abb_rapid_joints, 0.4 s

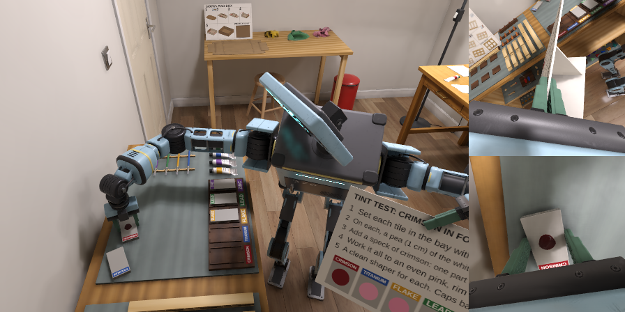R joints 143 82 -109 74 -87 88 130, 460 -656 27, 0 0 -100, -66 75 0, 58. L joints 154 70 -75 103 -41 83 -67, 443 265 367, 18 -75 -64, -84 22 -49, 3. Torso joints 257. Base. Camera 1049 -22 972, -74 -25 -63, -32 95 -1
T_ROB_R: MoveAbsJ [142.9,82.4,-109.4,74.0,-87.3,87.9,129.9], vmax, fine, tool0;
T_ROB_R: g_MoveTo 57.6;
T_ROB_L: MoveAbsJ [153.8,70.4,-74.7,102.7,-41.4,83.4,-67.4], vmax, fine, tool0;
T_ROB_L: g_MoveTo 2.8;
Set_torso [257.0];
Set_base [0.0,0.0,0.0];

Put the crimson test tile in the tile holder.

T_ROB_R: MoveAbsJ [145.9,82.3,-106.0,74.6,-88.7,94.2,127.8], vmax, fine, tool0;
T_ROB_R: g_MoveTo 52.5;
T_ROB_L: MoveAbsJ [153.8,70.5,-74.7,102.8,-41.4,83.3,-67.6], vmax, fine, tool0;
T_ROB_L: g_MoveTo 3.9;
Set_base [-0.2,0.0,0.0];
